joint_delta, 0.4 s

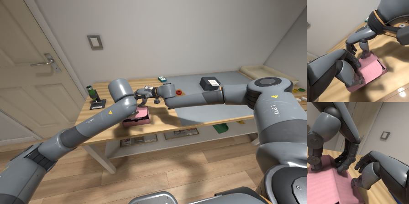R joints 78 61 -98 102 27 5 76, 606 7 97, 6 49 -87, 64 65 41, 27, tips 17 24 124, 25 68 125, 6 67 125, -14 68 121. L joints 47 35 -48 122 33 -102 71, 523 23 120, -9 -3 -100, -100 0 9, 31, tips 16 -23 124, 26 -70 125, 6 -71 125, -15 -71 121. Torso joints 576. Base. Head -10 43. Camera 131 -15 536, 72 -13 -68, -17 -98 0

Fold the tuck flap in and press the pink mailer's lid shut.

R505415483386521534495499t500501500i500500500m500500500r500500500 L500500499500499500501499t500500500i500500500m500501499r500500500 B500500500 E500499
